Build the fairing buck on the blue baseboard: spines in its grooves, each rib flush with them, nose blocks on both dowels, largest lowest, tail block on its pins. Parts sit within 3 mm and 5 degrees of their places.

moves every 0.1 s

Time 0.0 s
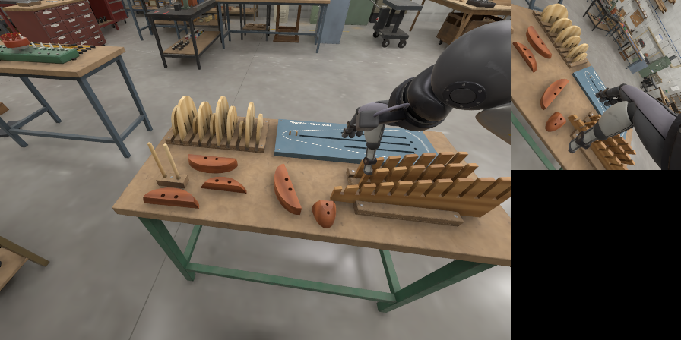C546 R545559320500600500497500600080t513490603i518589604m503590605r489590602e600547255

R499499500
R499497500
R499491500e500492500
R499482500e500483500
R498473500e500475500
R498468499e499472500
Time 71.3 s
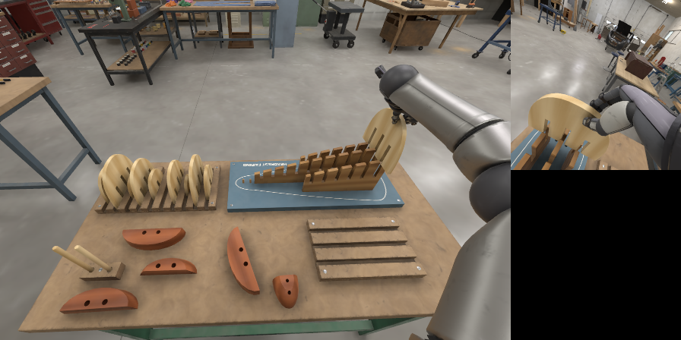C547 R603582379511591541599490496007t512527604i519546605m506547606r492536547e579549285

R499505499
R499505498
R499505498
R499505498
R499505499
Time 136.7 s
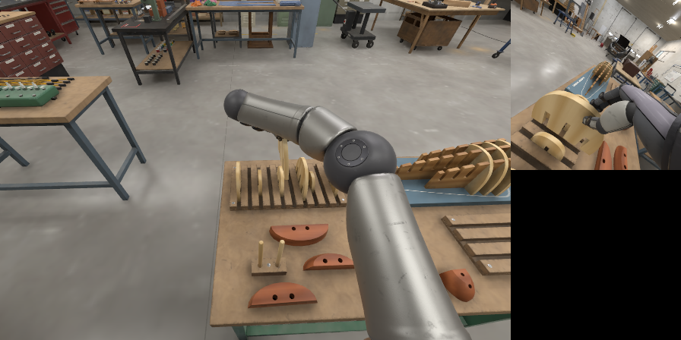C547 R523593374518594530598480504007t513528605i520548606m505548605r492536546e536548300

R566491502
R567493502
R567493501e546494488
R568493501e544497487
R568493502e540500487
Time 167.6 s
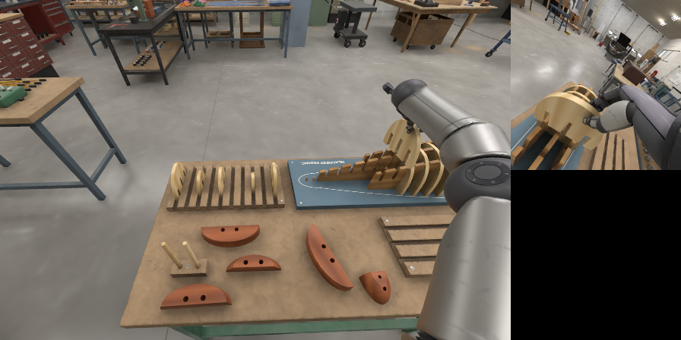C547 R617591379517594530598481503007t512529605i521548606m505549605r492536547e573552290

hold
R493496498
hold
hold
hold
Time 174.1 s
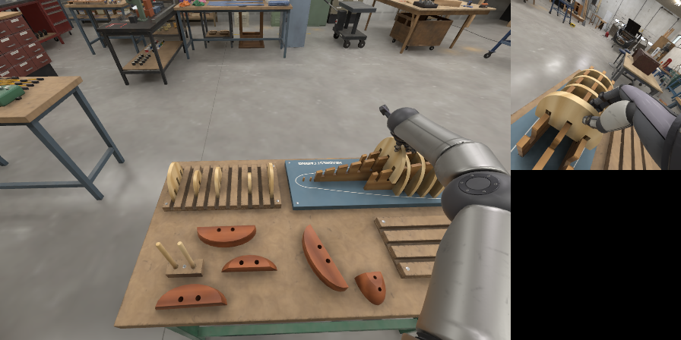C547 R618610380506594534600492502007t513529605i521548606m505549605r492536547e578558290

R497499498501503500500
R498500498
R498501499500501500500
R499502499
R500501499
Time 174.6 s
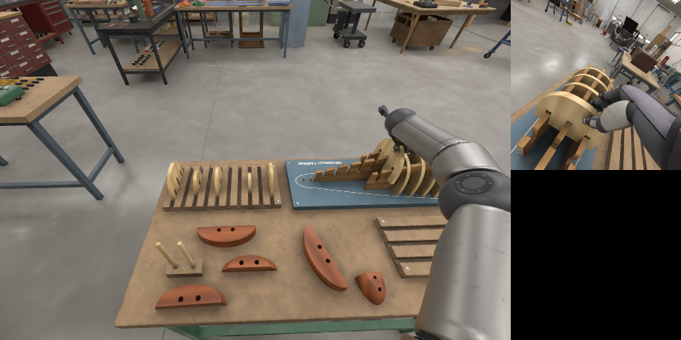C547 R618611379507594534600493499007t513529605i521548606m505549605r492536547e577558290

R501501499
hold
R500501499
R499502499
R498504498
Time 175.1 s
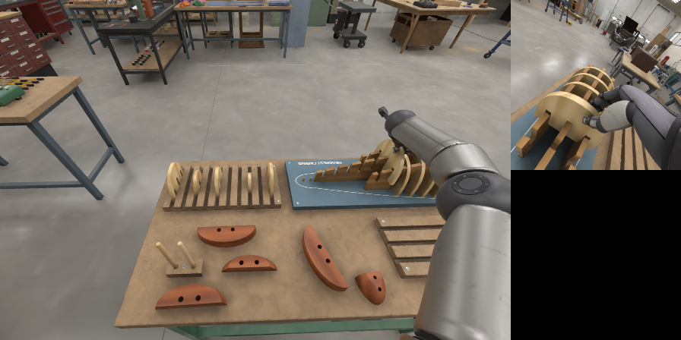C547 R618612380507594534600493499007t513529605i521548606m505549605r492536547e577559291

R498505498
R498506498
R499505499
hold
hold
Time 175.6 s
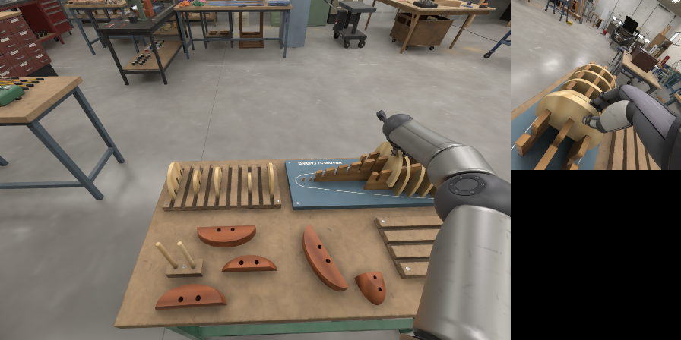C547 R618615379507594534600493499007t513529605i521548606m505549605r492536547e577560291

hold
R498506498
R498514498
R499522499
R499523499500500499500
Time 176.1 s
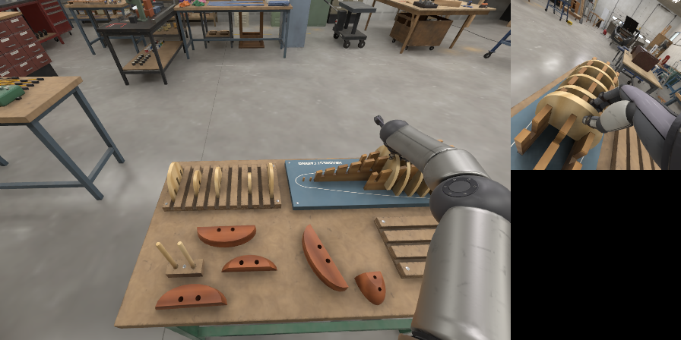C547 R618620380507594534600493499007t513529605i521548606m505549605r492536547e577562291

R498519499501500496500e500512504
R497514499501500492500t503519492
R497509499501500489500
R497506499500500489500
hold
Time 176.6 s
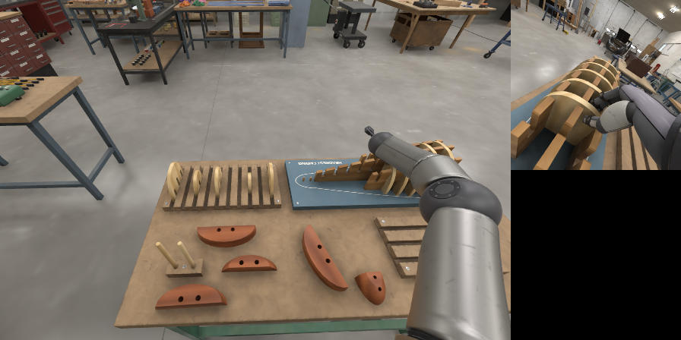C547 R618626380518592535598481499007t513529604i521549606m506549605r492536547e575565293

R499500499500500496500t503518493i497487495
R499499499
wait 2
Rt502514496i497490497m500495498
Rt501505499i499497499m500498499
Rt500499500i500501500m500501500
Rt500498500i500502500m500502500
Rt500497500i500503500m500503500
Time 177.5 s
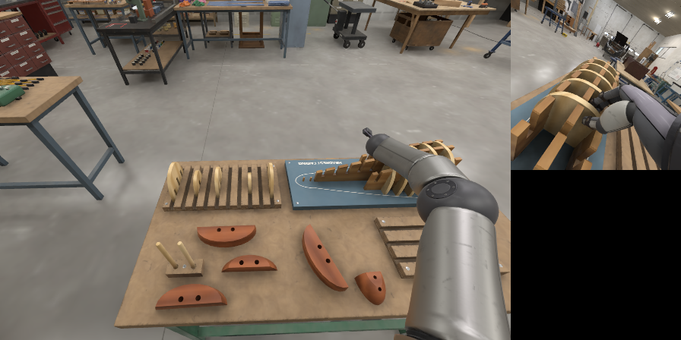C547 R618626380520592535598479499011t513527605i521550606m506550605r492536547e575566293

Rt500496500i500504500m500504500
Rt500495499i500506499m500505500r500499504
Rt500497500i499505499r500498505
Rr500498506
Ri499501500r500499504
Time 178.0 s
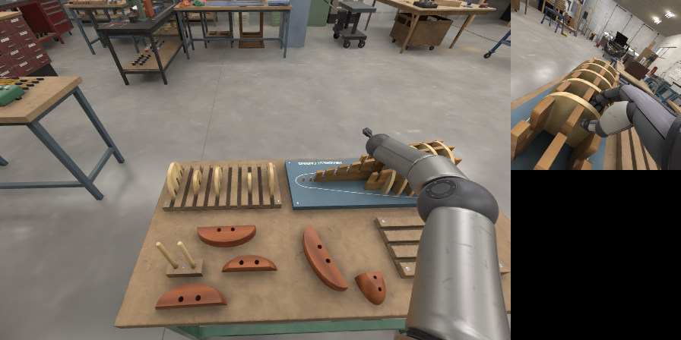C547 R618626380520592535598479499021t513522605i521557605m506556605r492534552e575566293

R499497498r500500503
R498488496r500500502
R496476494t500498500i500502500m499503500
R492467494
R485466494
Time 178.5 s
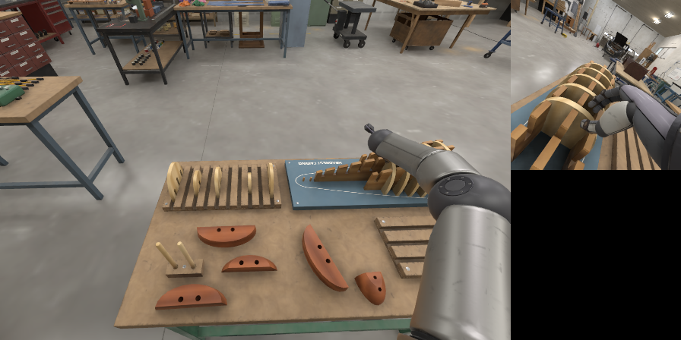C547 R617620378520592535598479499024t513521605i520558605m505558605r492534555e576561291

R468475495m500501500
R450487496499500500500e494482498
R437495497499499500500
R433498497
R432499497499499501500
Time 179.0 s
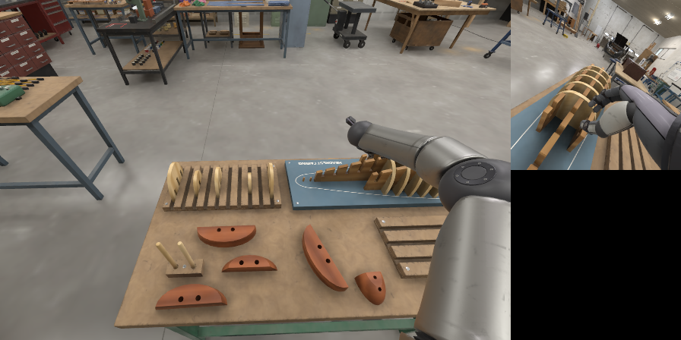C547 R597614377520592534598478500026t513520605i520559605m505559605r492534555e573552291

R432499497e477492510
R432499497498499501500e475495511
R432499496e472497513
R432499496e469497512
R432499496499499500500e467499512
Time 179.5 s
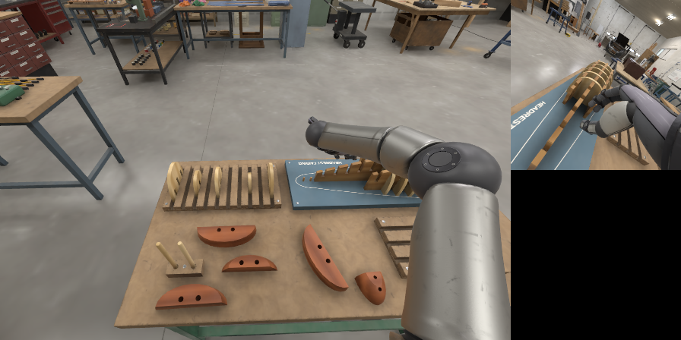C547 R568614376519593533598479501026t513520605i520559605m505559605r492534555e562549296

R432499497e464501512
R432499497499499500500e462503511
R432499497499499501500e460505511
R432499496e458506509
R432499496499499501500e457510508
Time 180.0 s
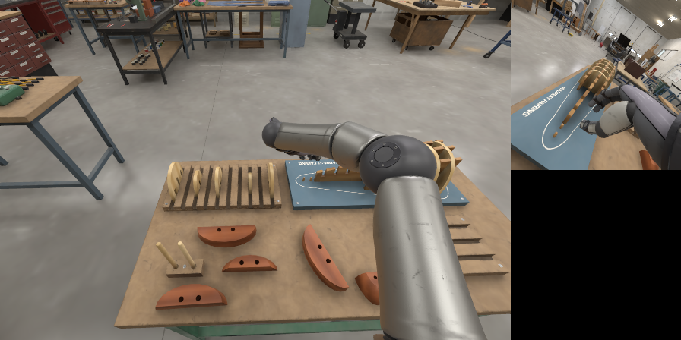C547 R540614375518593532598480503026t513520605i520559605m505559605r492534555e546551300

R433500496499499500500
R436502497499499500500
R441507497499499500500
R456516497
R473523497
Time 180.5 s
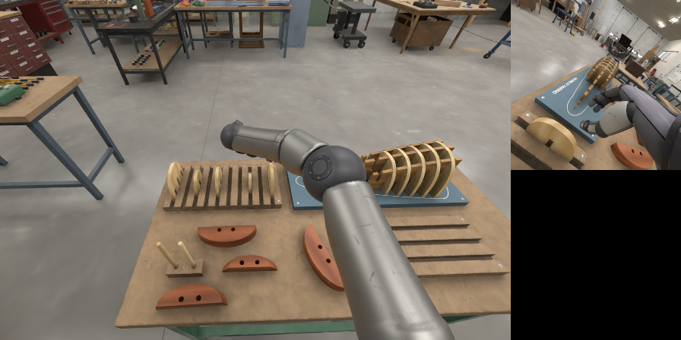C547 R514616374518594530598480504026t513520605i520559605m505559605r492534555e527558302

R489519498
hold
hold
hold
hold
hold
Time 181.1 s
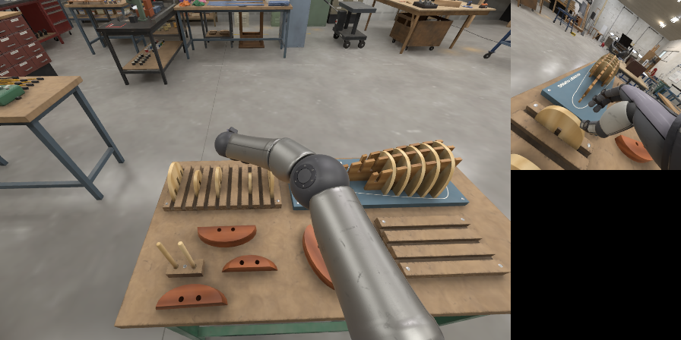C547 R511621373517594530598480504026t513520605i520559605m505559605r492534555e524561302

hold
R501499500
hold
hold
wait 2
B500505500
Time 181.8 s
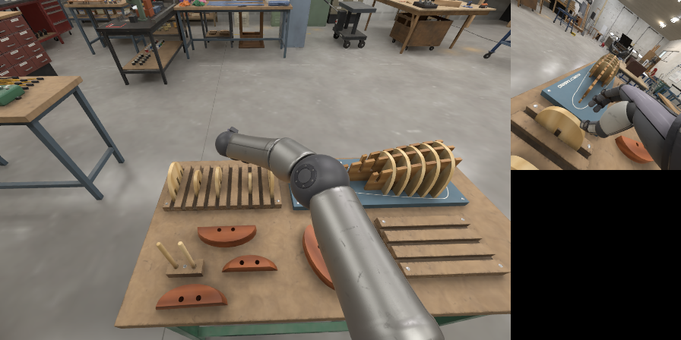C547 R511621374517594530598480504026t513520605i520559605m505559605r492534555e524561302

B500515500
B500526499
B501536499
B501546500
B501554500
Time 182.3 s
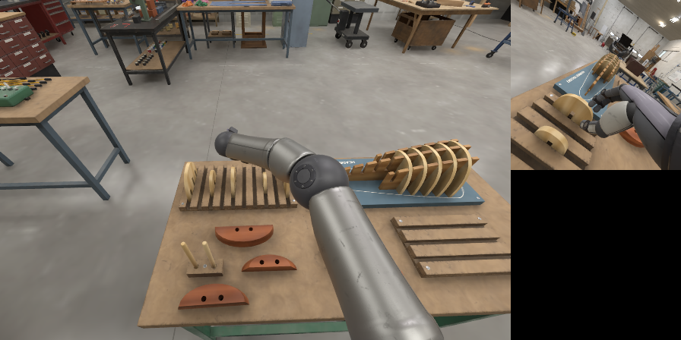C547 R511621374517594530598480505026t513520605i520559605m505559605r492534555e526561302

B501559499
B501564499
B501567499
B501569499
B501568499
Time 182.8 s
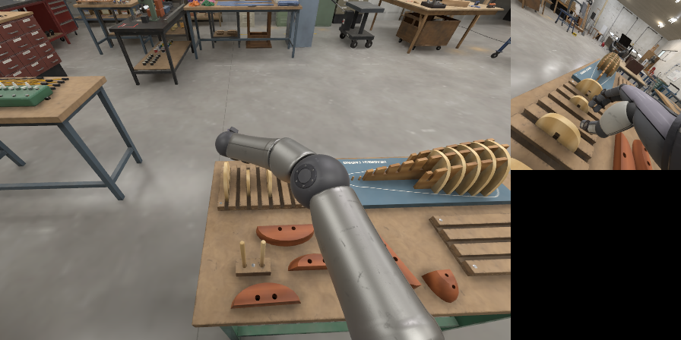C547 R511621374517594530598480505026t513520605i520559605m505559605r492534555e527561302

B501566499
B502561499
B501556499
B501549499
B501541499
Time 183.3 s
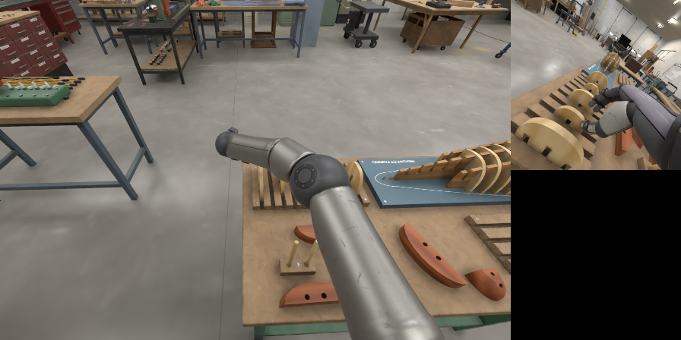C547 R512621374518594530598480504026t513520605i520559605m505559605r492534555e527561302

B501531500
B500521500
B500510500
hold
hold
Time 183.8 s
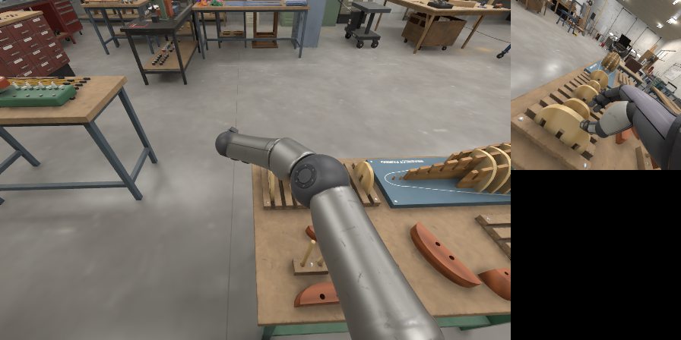C547 R511621374518594531598480504026t513520605i520559605m505559605r492534555e524561302

hold
hold
hold
hold
hold
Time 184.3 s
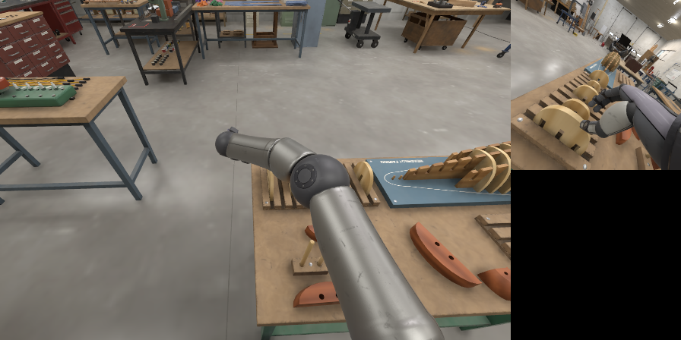C547 R511621374517594530598480504026t513520605i520559605m505559605r492534555e524561302

R502508498
R503516497500500501500
R503523497
R502524498
R500522499
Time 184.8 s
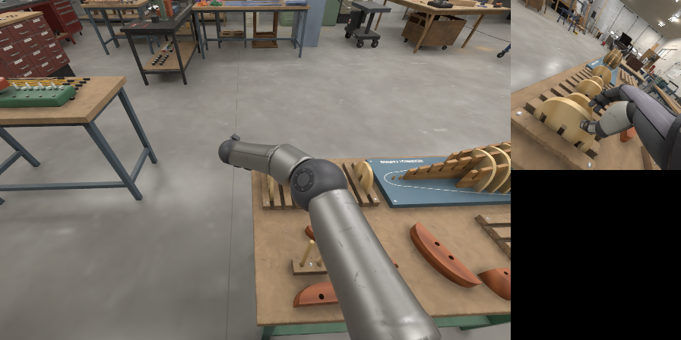C547 R512629373517594530598481504026t513520605i520559605m505559605r492534555e524564303

R499517499
hold
R500504499
hold
Rt500506500i500495500m500495500
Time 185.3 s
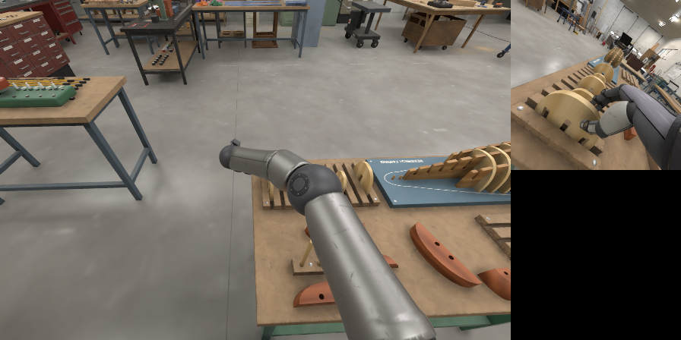C547 R512633373517594530598481505026t513520605i520559605m505559605r492534555e523567303

hold
Rt500506500i500494500m500495500
Rt500506500i500494500m500495500
Rt500505500i500494500m500495500
Rt500506500i500494500m500495500
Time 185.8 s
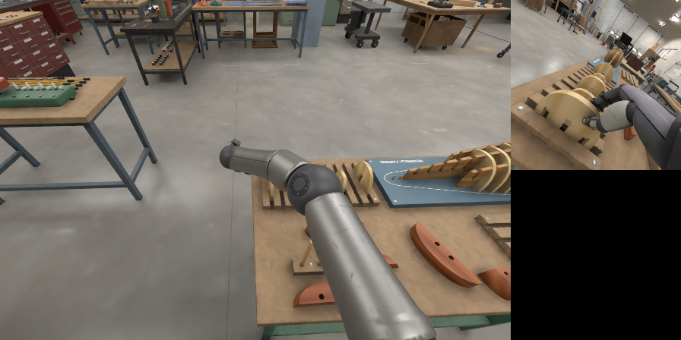C547 R512633373517594530598481505010t513528605i521551606m505551606r492534555e523567303

Rt500501500i499499500m500494500
Rt500504499i499497499m500499499
Rt500511497i499494498m500497498
Rt501517494i499491497m500495497r500500498
Rt502521492i498490496m500492496
Rt502519492r500500497
Ri498489496
Rr500500498
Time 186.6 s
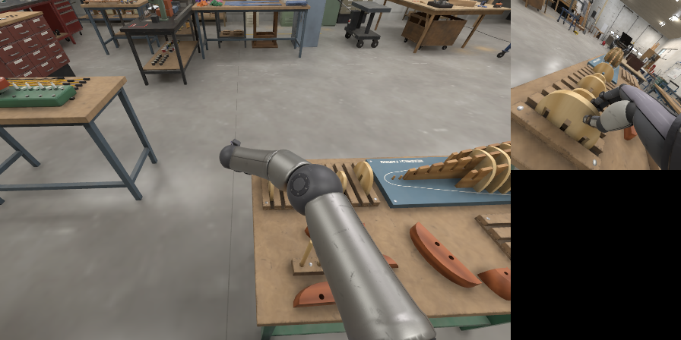C547 R512633373517594530598481504007t513530605i520550606m506549605r492534552e523567303

Rr500500498
hold
Rr500500498
R500493499
R500483499r500500498
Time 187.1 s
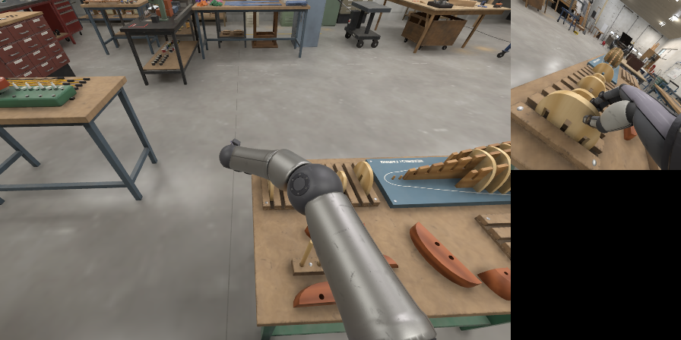C547 R512632373517594530598481504007t513530605i521549606m506549605r492534549e523567303

R500470499
R499461498e506478499
R505457498r500501499
R517458499
R534464501
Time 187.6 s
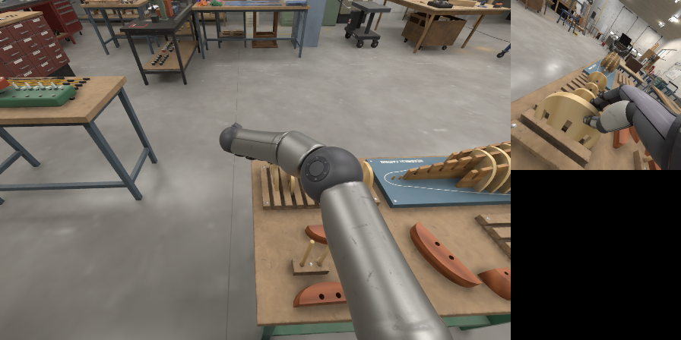C547 R516616373517594531598481505007t512530605i521549606m506549605r492535548e527557302

R550474502
R561482502t503519493i497491497r499501499e547479495
R565486502500501500500e547484494
R566487502e546487492
R566488502e543489490
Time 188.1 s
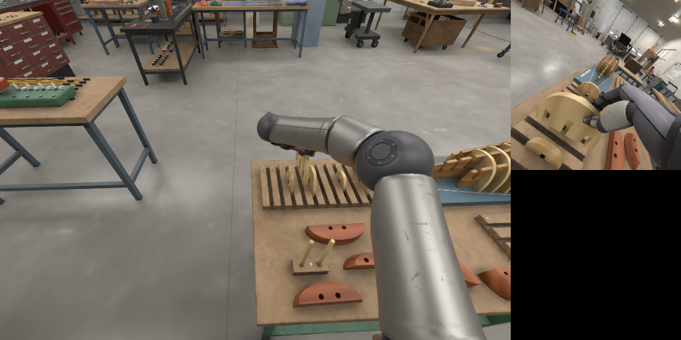C547 R541609375517594530598481504007t512530605i520549606m506549605r491536547e545548299

R566487502e541491488
R566487502e538493487
R566487502e536496487
R566487502e534498486
R566487502e531500487
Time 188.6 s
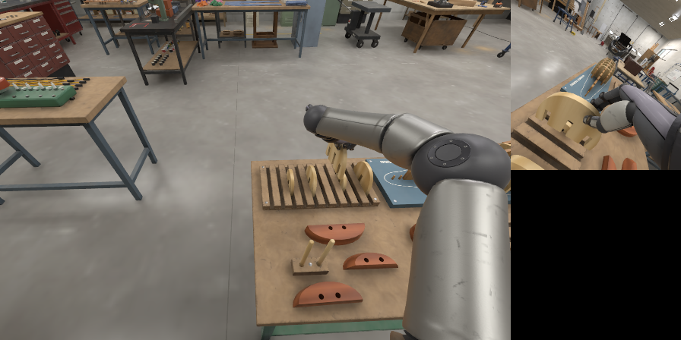C547 R570604376517594530598481504007t512530605i520549606m506549605r491536547e562545294

R566487502e528501487
R565487502e525504489
R565487502500501499500e522507490
R565487502
R566487502
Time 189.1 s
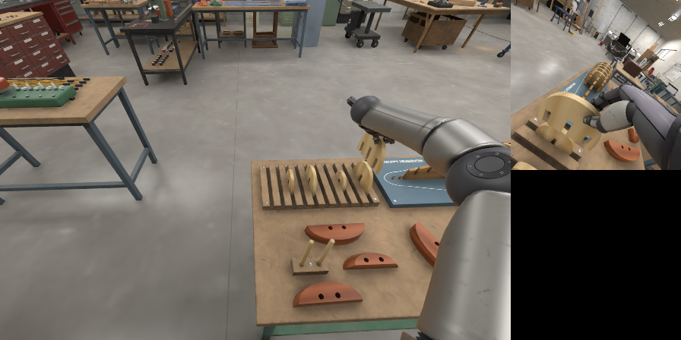C547 R599599378517594530598481503007t512530605i520549606m506549605r491536547e572547290

R562488501
R554489501
R539491500t504518493m498491496
R521494500
hold
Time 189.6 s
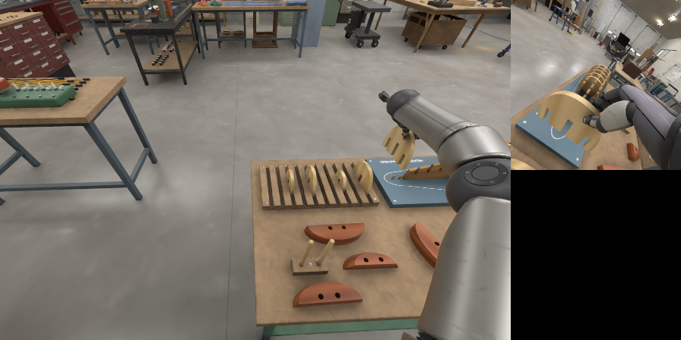C547 R618596379517594529598481503007t513529605i520549606m504549605r491536547e575552289

R500498499m500493497
hold
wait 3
R498498499
hold
hold
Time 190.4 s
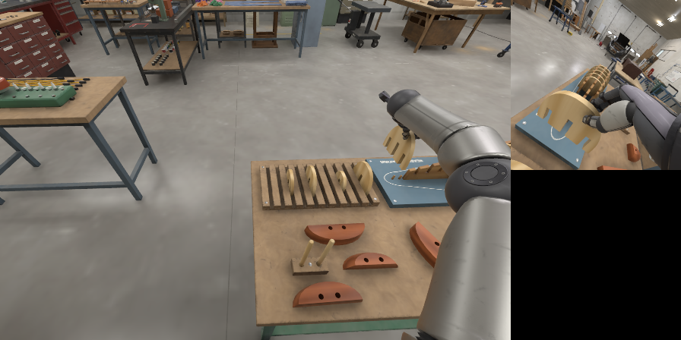C547 R618596379518594530598481503007t514529605i520550606m505549605r491536547e575552290

B500497500
B500489500
Rt502519493i499490496 B500478501
B500467501
R503501499 B499456501
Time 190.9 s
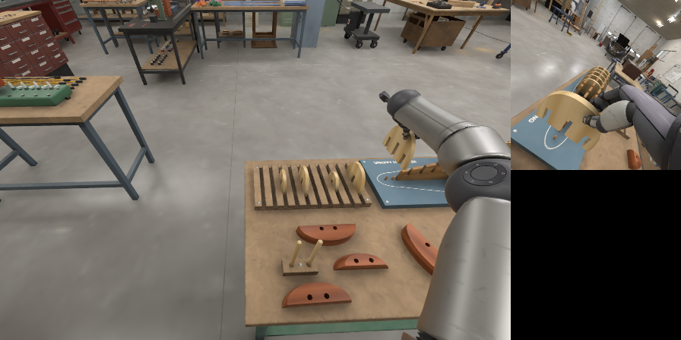C547 R618596379518594530598480503007t513529605i521549606m505549605r491536547e574552290

B499447501
B499441502
B500436502
B499434501
B499433501
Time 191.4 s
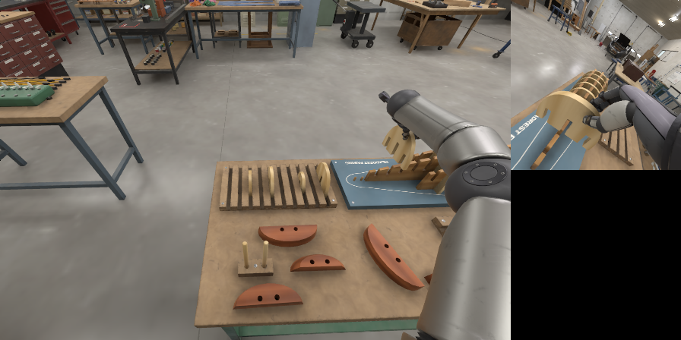C547 R618596379518594530598481503007t513529605i521549606m505549605r491536547e572552289

B499435501
B500438502
B500444502
B500452501
B499462501
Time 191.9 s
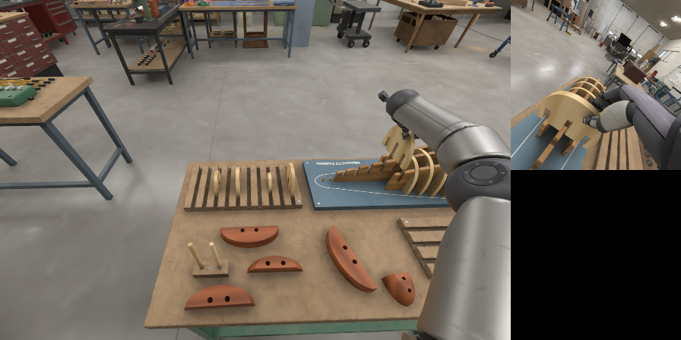C547 R617596379517594530598481503007t513529605i521549606m505549605r491536547e572552289

B499472501
B500483500
R497497498
hold
hold
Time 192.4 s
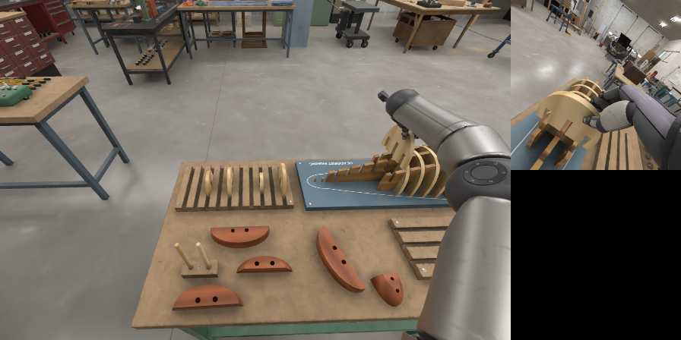C547 R617596379518594530598481503007t513529605i521549606m505549605r491536547e575552289

hold
hold
hold
hold
hold
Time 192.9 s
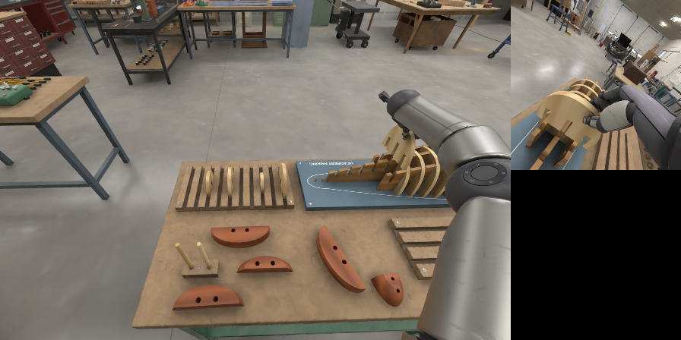C547 R618596379518594530598481503007t513529605i521549606m505549605r491536547e575552290

hold
hold
hold
R500500498501500501500
R500502498502500502500
R501504497502501502500
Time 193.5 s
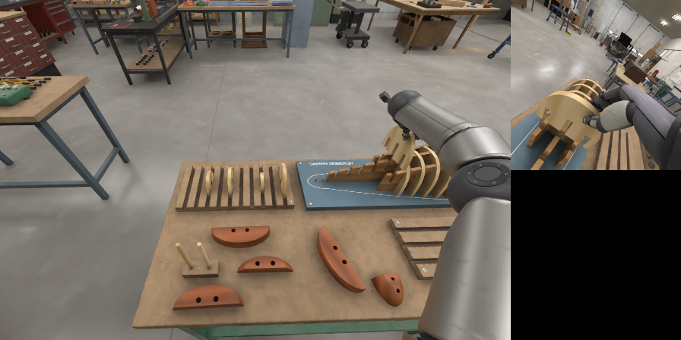C547 R618597379516594531598482503007t513529605i521549606m505549605r491536547e576552289

R501505497502501503500
R501505496502501503500
R501505497503500503500
R501505497
R500505498502500501500
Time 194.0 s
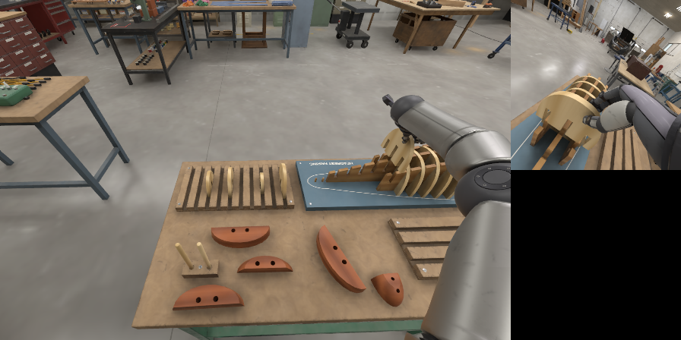C547 R619600378513593534599486502007t513529605i521549606m505549605r491536547e578552288

R500505498
R499505498
R499505498
R499506499
R499506499
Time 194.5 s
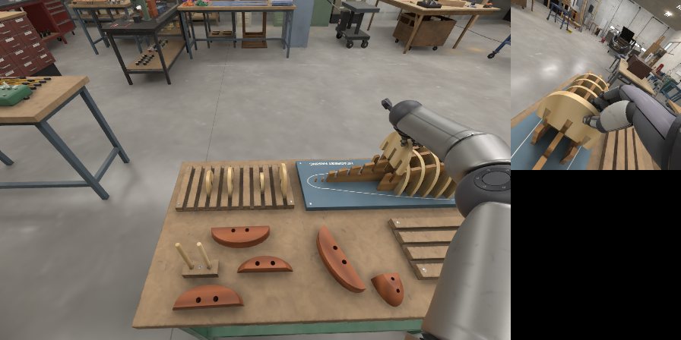C547 R619603378513593534599486501007t513529605i521549606m505549605r491536547e578553288

R499506499
R499505499
R499505499
R499505499
R499505499
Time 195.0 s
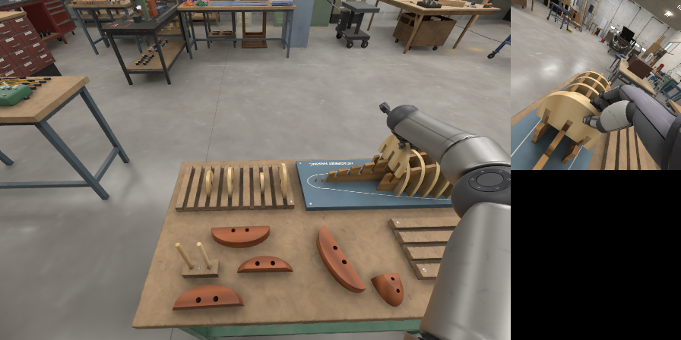C547 R619606378513593534599486501007t513529605i521549606m505549605r491536547e578554288

R499505498
R499505498
R499506498
R498506499
R498506499
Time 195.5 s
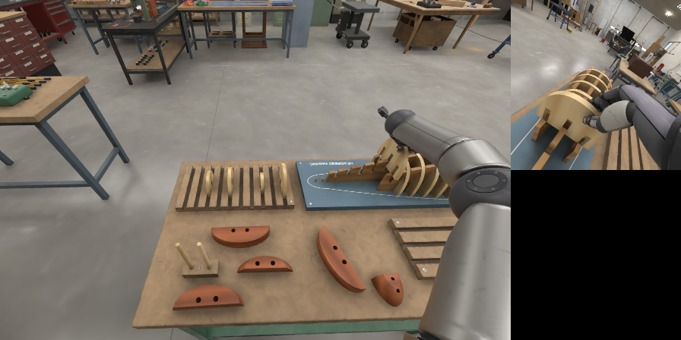C547 R619609378513593534599486501007t513529605i521549606m505549605r491536547e578555289

R498505499
R499505499
R499505499
R499505499
R499506499
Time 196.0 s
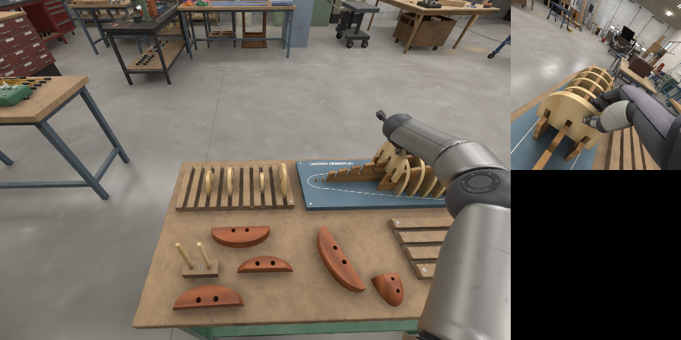C547 R619612378513593534599486501007t513529605i521549606m505549605r491536547e578556289

R499506499
R499505498
R499503498
hold
hold
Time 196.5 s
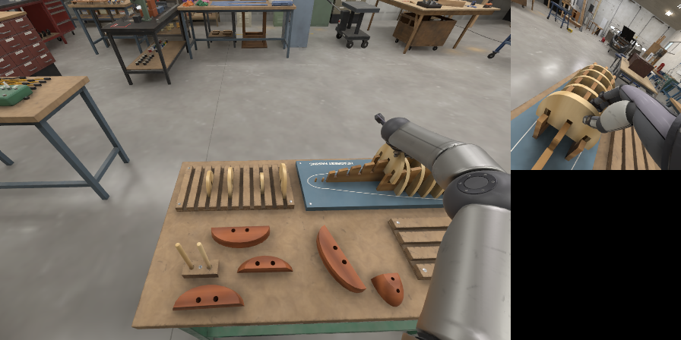C547 R619614378513593534599486501007t513529605i521549606m505549605r491536547e578557289

hold
R499499499
R498499499499500501500
R497500500
R497501500
R498502499
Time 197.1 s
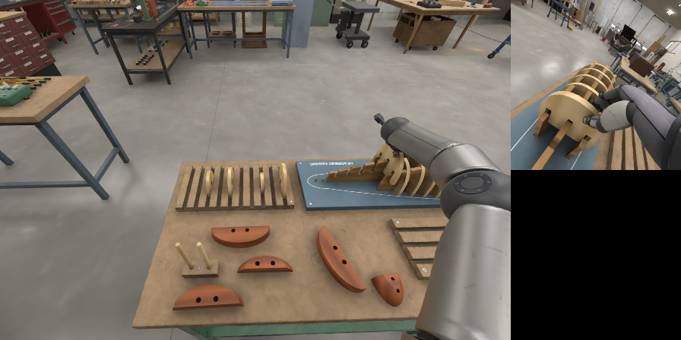C547 R619615378512594533599487501007t513529605i521549606m505549605r491536547e577558290

R498502499
R499502499
R500501499
R501500499
R500500499
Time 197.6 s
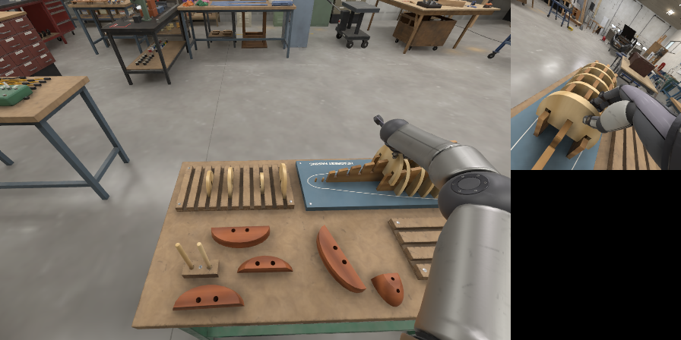C547 R619616378512594533599487501007t513529605i521549606m505549605r491536547e577559290

R500501499
R499503499
R499505499
R498506498
R498506498
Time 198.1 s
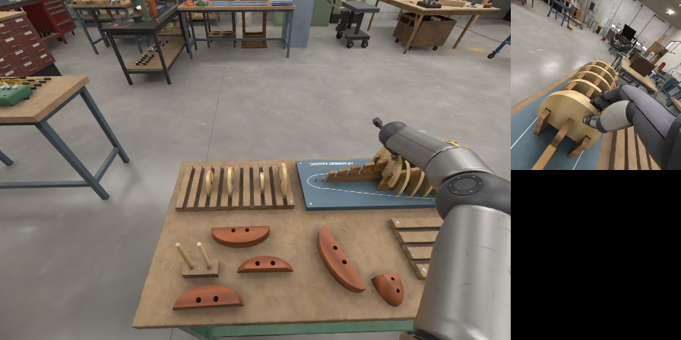C547 R619618378512594533599487501007t513529605i521549606m505549605r491536547e577560291

R498505499
hold
R499500499
hold
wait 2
R499506499
